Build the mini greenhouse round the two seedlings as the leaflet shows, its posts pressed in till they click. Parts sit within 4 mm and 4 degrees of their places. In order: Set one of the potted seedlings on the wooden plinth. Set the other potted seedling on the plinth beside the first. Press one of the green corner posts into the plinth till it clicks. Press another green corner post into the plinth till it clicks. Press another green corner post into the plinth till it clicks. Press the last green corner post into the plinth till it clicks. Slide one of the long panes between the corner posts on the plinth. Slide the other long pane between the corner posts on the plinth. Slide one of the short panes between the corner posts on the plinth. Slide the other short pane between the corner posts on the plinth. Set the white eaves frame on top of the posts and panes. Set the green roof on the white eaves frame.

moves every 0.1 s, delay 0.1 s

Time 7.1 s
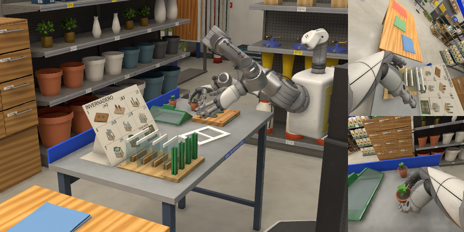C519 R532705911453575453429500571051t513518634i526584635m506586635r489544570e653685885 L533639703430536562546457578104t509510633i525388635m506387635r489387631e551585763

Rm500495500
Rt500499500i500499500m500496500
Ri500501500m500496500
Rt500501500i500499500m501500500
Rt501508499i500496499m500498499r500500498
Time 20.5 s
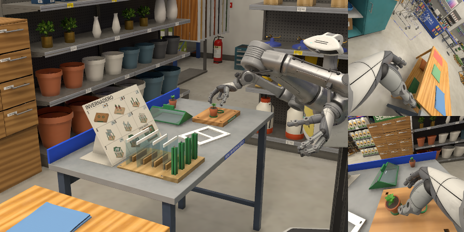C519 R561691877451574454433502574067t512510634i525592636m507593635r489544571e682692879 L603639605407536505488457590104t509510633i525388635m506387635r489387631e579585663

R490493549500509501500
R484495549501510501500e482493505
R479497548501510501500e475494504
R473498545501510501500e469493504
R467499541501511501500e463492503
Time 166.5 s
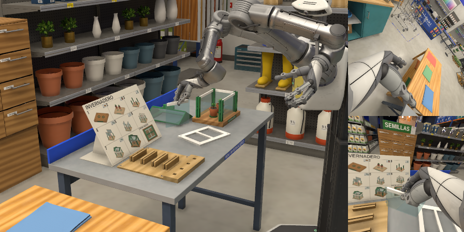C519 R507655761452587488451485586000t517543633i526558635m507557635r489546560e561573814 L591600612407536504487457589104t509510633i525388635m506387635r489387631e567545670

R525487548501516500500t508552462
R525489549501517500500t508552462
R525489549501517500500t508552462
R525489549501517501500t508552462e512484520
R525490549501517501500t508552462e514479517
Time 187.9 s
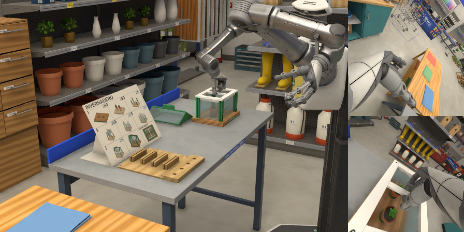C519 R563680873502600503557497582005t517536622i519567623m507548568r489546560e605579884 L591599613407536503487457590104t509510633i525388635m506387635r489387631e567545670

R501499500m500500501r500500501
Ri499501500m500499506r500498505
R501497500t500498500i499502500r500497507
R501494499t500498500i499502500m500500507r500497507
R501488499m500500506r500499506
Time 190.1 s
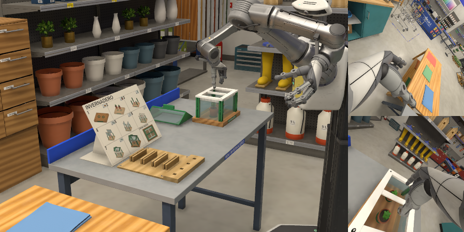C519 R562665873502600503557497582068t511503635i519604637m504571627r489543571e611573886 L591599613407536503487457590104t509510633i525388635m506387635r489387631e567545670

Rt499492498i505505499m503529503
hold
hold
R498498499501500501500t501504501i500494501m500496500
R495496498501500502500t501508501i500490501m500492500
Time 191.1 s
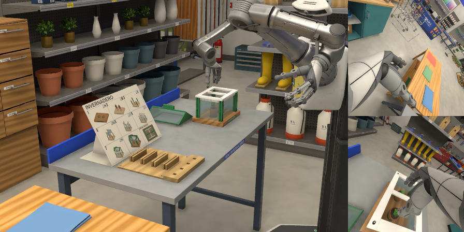C519 R552663872493600507556498583073t511506634i525595636m507596636r489543571e606572883 L591599613407536503487457590104t509510633i525388635m506387635r489387631e567545670

R470503495504499508500t502510500i500490500m500489500
R470504495505499508500t502510500i500490500m500489500
R471505495505498508500t502509500i500490500m500489500
R471506495504498508500t502509500m500489500
R470507495504498509500t501509500i500494500m500495500
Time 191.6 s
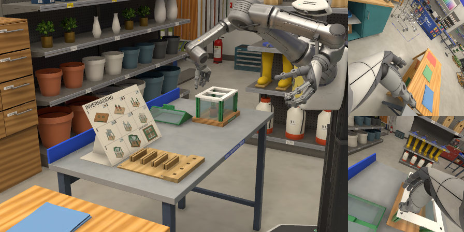C519 R534666870479597515554498584041t514521634i525578636m507578636r489543571e595574876 L591599612407536503487457590104t509510633i525388635m506387635r489387631e567545670

R471508495504498509500t500500499i500497499e479507484
R471509496504498508500t500508498i500492498m500495498r500501499e479508483
R472509496504499508500t500501500i500498500m500498500r500500501
R472511496505499508500t500502501r500500501
R473513496505498508500t500502500i500499500m500498500r500500501
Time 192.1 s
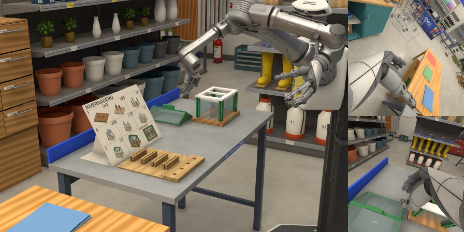C519 R517671868465591522552500585027t515528633i525571635m507572635r489543571e585579868 L591600612407536503487457589104t509510633i525388635m506387635r489387631e567545670

R474515496504498508500t501513497i499493498m499493498r500500497
R477518497504498508500t500500501i500501500m500501500r500500499
R481520498504499508500t499496501r500500501
R486520499503499506500
R490516500502499504500r500500501
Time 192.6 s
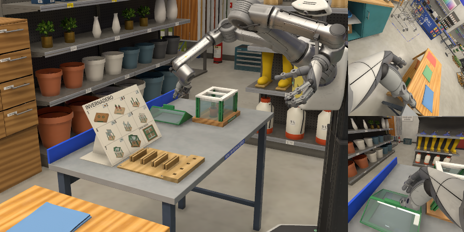C519 R503681867453584527550500587026t515530634i525572635m507572635r489543571e576588860 L591600612407536503487457589104t509510633i525388635m506387635r489387631e567545670

R494511501501499503500
R498506501
R500502501
hold
hold
R499502501
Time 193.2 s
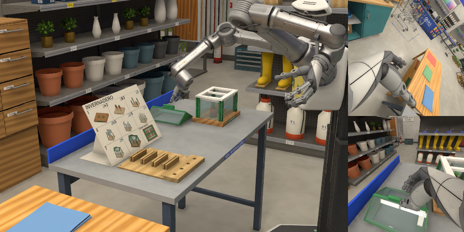C519 R500686867450582528549500587028t515529634i525572635m507573635r489543572e573593858 L591599612407536503487457589104t509510633i525388635m506387635r489387631e568545670

R497506502
R494512504501500500500
R491516506t500502500i500499500m500498500
R490518506t500501500i501500500m500499500
R491515505t500506499i500498499m500497499r500500499
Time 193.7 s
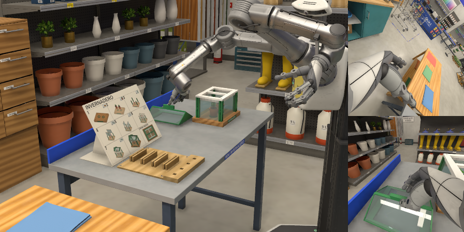C519 R497691869450582529549499587027t515529634i525572635m507572635r489543572e571598856 L591600612407536503487457589104t509510633i525388635m506387635r489387631e567545670

R495510504t500501500i500499500m500499500r500500499
R497505502i500501500r500501500
R499502501t500506499i500497500m500497499r500500499
Rt500500501i500500501m500499500r500500501
Rt500499500i500501500
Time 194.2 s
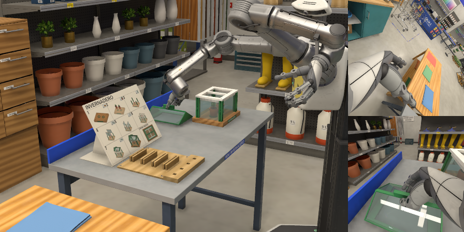C519 R494696871450582529549499587022t516532634i526571635m507570635r489544571e570603853 L591599612407536503487457589104t509510633i525388635m506387635r489387631e568545670

Rt500505499i500497500m500497500r500500499
Rt500501500i500498500m500499500r500499500
Rt500503500i500496500m500497500r500500501
Rt500502501i500495500m500496501r500500501
Ri500495500
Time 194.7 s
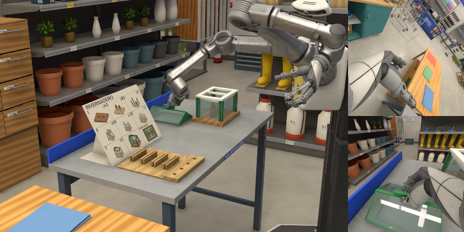C519 R494696871450582529549499587015t516536634i526567635m507566635r489543572e570603853 L591600612407536503487457589104t509510633i525388635m506387635r489387631e568545670

Rt501504500i500495500m500495500
Rt500499500i500495500m500494500
Ri500494500m500499500
Rt501509498i499497499m499497498r500500499
Rt502518494i499496497m499495496r500500497
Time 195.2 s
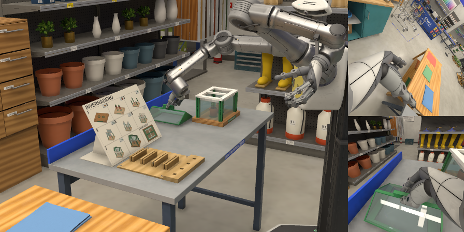C519 R494696871450582529549500587009t516535635i526560636m507561636r489543571e570603853 L591599612407536503487457589104t509510633i525388635m506387635r489387631e567545670

R501499500t503524491i498494496m499491495r500500497
R501497500t502521492i498492496r500500497
R502493500t502519494i498490497r500500497
R502484500t502519494r500500497
R502475500t501519494r500500497
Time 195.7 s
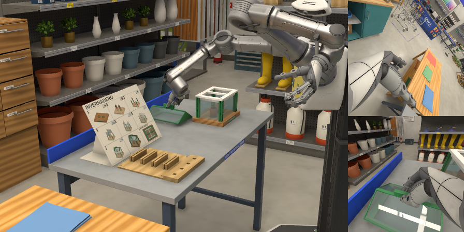C519 R494694871450582529549499587007t517539634i526562635m506562635r489543566e570601854 L591599612407536503487457590104t509510633i525388635m506387635r489387631e568545670

R501463500t501519493r500501497
R501454499t501519493r500501497
R501448500t501519493r500501497
R501445500t501519493
R501443500t501519493r500501498e508467502
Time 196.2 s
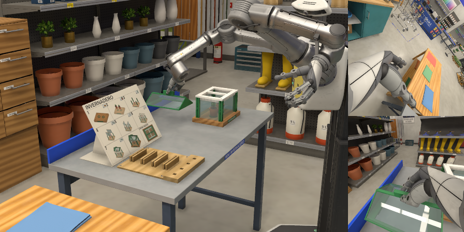C519 R494672871450582528549500587007t517539634i526562636m506562635r489545562e574589858 L591599612407536503487457589104t509510633i525388635m506387635r489387631e568545670

R501444500t501519493
R501447500t501519493i498490496r500502499
R501453499t501519493
R501466499t501519493
R501480500t501519493
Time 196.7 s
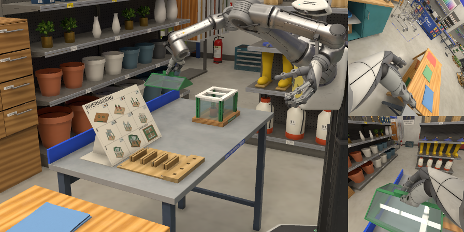C519 R494644871450582528549500587007t517539634i525562635m506562635r489547560e581571860 L591599612407536503487457589104t509510633i525388635m506387635r489387631e567545670

R501490500t501519493
R501495500t501519493m500491496
Rt501519493
Rt500519492
Rt500519493
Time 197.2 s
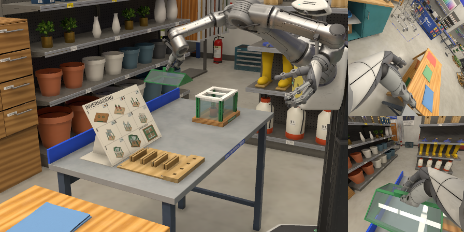C519 R494642871450582529549500587007t517539634i525562635m507562635r489547560e581570860 L591599612407536503487457590104t509510633i525388635m506387635r489387631e567545670

Rt500519493
Rt500519493
R501502499t500519493e497505497 L501503500e497506504
R501507499t500519493e497511497 L502509500e497512504
R501514500t500519493e498517498 L502515499e497518505
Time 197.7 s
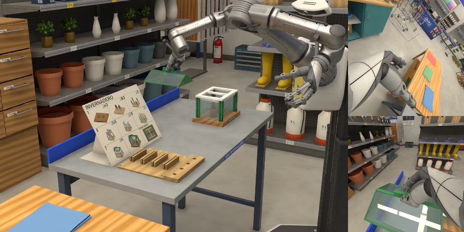C519 R494643871450582529549500587007t517539634i525562635m507562635r489547560e581570860 L591601613407536504487457590104t509510633i525388635m506387635r489387631e567545670

R501519500t500519493e498522498 L501520499e497522504
R501523500t500519493e497525498 L501524500e497524502
R502524500t500519493e497525498 L502526500e497525501
R502521499t500519493e498524498 L502522500e497525503
R502519499t500519493e498523498 L502520499e497523505
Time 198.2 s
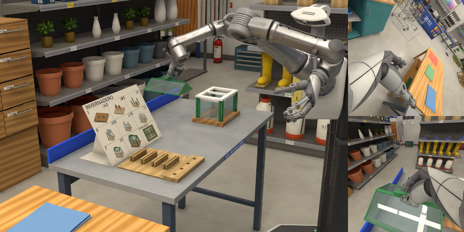C519 R494655871450582529549499587007t517539634i525562635m507562635r489547560e581581860 L591613613407536503487457590104t509510633i525388635m506387635r489387631e567556669

R501518500t500519493e498523498 L502519499e497523505
R501519500t500519493e498523498 L502520500e497523505
R501520500t500519493e498523498 L501522500e497523504
R502518499t500519493e498522498 L501520500e497522505
R502518499t499519493e498522498 L502519500e497522505
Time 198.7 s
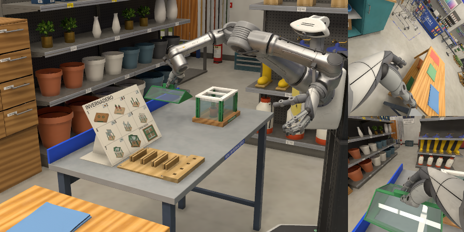C519 R494667871450582529549499587007t517539634i525562635m507562635r489547560e581593860 L591625612407536503487457590104t509510633i525388635m506387635r489387631e567568669

R501519500t499519493e498523498 L502520500e498523504
R501520500t499519493e498523498 L502521499e497523504
R501519500t499519493e498523498 L501520499e497523505
R502518500t499519493e498522499 L501519500e497523506
R502514500t499519493e499520499 L501515500e498521508
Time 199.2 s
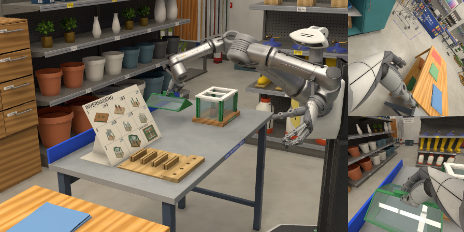C519 R494678871450582529549499587007t517539634i525562635m507562635r489547560e581604860 L591636612407536503487457589104t509510633i525388635m506387635r489387631e567579669

R501508499t499519493e499514498 L502509500e498516508
R501501499t499519493
Rt499519493
Rt499519493
Rt499519493
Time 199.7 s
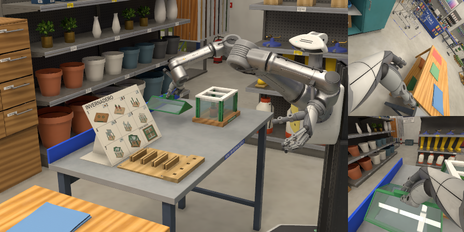C519 R494681871450582529549500587007t517539634i525562635m507562635r489547560e581609860 L591639612407536503487457590104t509510633i525388635m506387635r489387631e567585670

Rt499519493
R501498500t499519493
R502494500500498500500t499519493
R502487500500495500500t499519493
R502478501500491500500t499519493
R503470501500487500500t499519493
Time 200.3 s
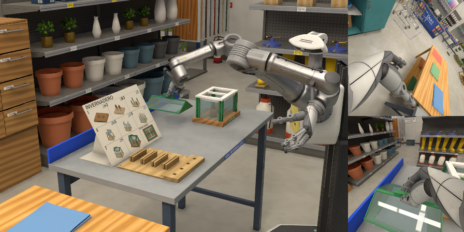C519 R494678871449582526544499590007t517539634i525562635m507562635r489547560e584606862 L591639613407536503487457590104t509510633i525388635m506387635r489387631e567585670

R505464501500484500500t498519493
R506460502500483501500t498519493
R508459502499483501500t498519493
R512460502500482500500t498519493
R518464502500482500500t498519493
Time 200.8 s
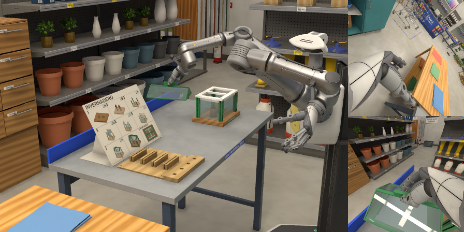C519 R496660871443582511519500598007t517539634i525562635m507562635r489547560e597599870 L591639613407536503487457590104t509510633i525388635m506387635r489387631e567585670

R524468503500482500500t498519493
R530474503500482500500t498519493
R534480504500482500500t498519493
R537486504499482500500t498519493
R539491503499482500500t498519493
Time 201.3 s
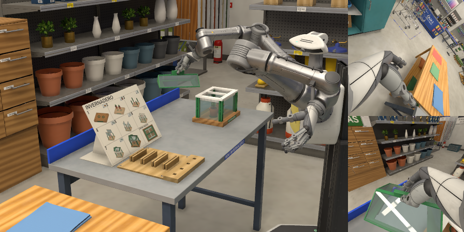C519 R509645872443582492485499599007t517539634i525562635m507562635r489547560e622597884 L591639613407536503487457590104t509510633i525388635m506387635r489387631e567585670

R540495503500482500500t498519493
R541497503500482500500t498519493
R541499504499482500500t498519493
R541501504499481499500t498519493
R540503503499481499500t498519493m499492497
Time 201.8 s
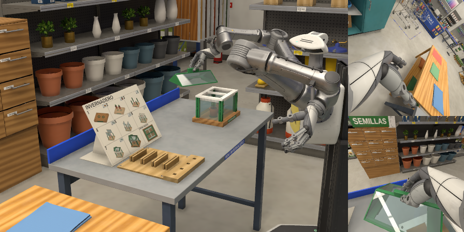C519 R533643873450582472450499586007t517539634i525562635m507562635r489547560e656611894 L591639613407536503487457590104t509510633i525388635m506387635r489387631e567585670

R540504503499482500500t498519493e544527503
R540505503499482500500t498519493e543530501
R539507503499482500500t497519493m500491496
R535512503499482499500t497519493
R529515502500484499500t497519493
